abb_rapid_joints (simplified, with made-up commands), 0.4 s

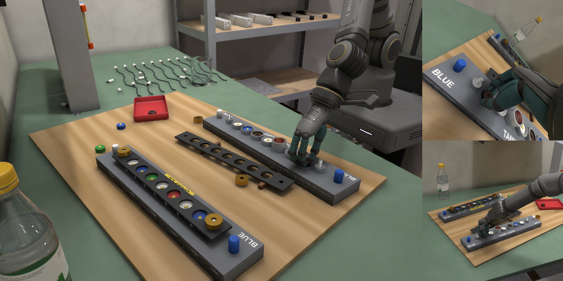R joints -7 22 26 114 -66 22 76, 484 215 50, 1 0 -100, 99 16 1, 18, tips 13 23 105, 18 53 106, 3 53 105. Torso joints 461. Base. Camera 912 654 411, -38 -80 -47, -90 44 -3
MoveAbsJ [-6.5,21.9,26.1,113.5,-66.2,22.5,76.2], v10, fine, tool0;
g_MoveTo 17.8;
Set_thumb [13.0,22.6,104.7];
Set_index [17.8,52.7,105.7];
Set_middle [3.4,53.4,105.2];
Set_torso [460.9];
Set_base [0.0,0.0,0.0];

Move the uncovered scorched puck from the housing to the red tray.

MoveAbsJ [-3.4,19.4,29.2,112.9,-59.6,24.1,69.1], v40, fine, tool0;
g_MoveTo 2.8;
Set_thumb [14.0,37.5,100.7];
Set_index [17.0,41.8,102.7];
Set_middle [3.4,47.6,103.3];
Set_base [-0.1,0.1,0.0];
